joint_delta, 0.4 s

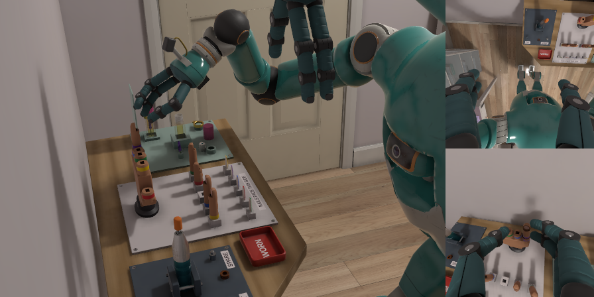R joints 55 58 8 131 51 -89 120, 567 -262 991, 81 22 -55, 25 -97 -1, 34, tips 0 -26 146, 12 25 147, -12 25 147. L joints 163 64 -86 85 -48 114 -26, 417 139 1208, 0 0 -100, 0 -100 0, 126, tips 0 75 145, 12 -74 147, -12 -74 147. Torso joints 365. Base. Camera 668 794 1484, -20 -85 -49, -97 25 -5

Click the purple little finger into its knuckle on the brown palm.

R606547456366672439360499t500500500i500500500m500500500 B500500500
